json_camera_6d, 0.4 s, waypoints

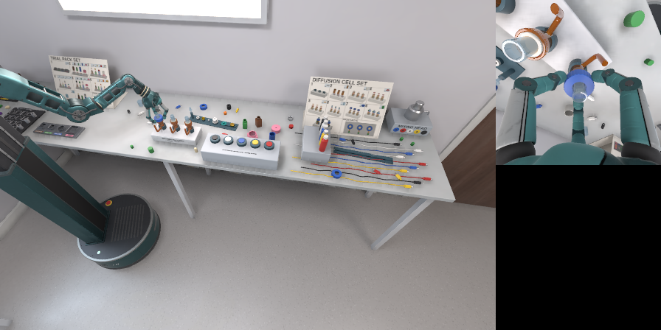R -498 -266 1322, 2 62 79, -100 6 -2, 46, tips 0 -30 153, 28 16 153, -27 16 153. Base. Camera 986, -3 -62 -79
{"arm": {"position": [-0.498, -0.266, 1.322], "rotation": [0.060, 0.784, -0.618, -0.998, 0.062, -0.018], "gripper": 0.046, "thumb": [0.000, -0.030, 0.153], "index": [0.028, 0.016, 0.153], "middle": [-0.027, 0.016, 0.153]}, "base": [0.000, 0.000, 0.000]}

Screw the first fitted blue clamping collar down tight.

{"arm": {"position": [-0.498, -0.267, 1.323], "rotation": [-0.734, 0.547, -0.402, -0.678, -0.568, 0.465], "gripper": 0.028, "thumb": [0.000, -0.020, 0.148], "index": [0.015, 0.008, 0.147], "middle": [-0.014, 0.008, 0.147]}, "base": [0.000, 0.000, 0.001]}
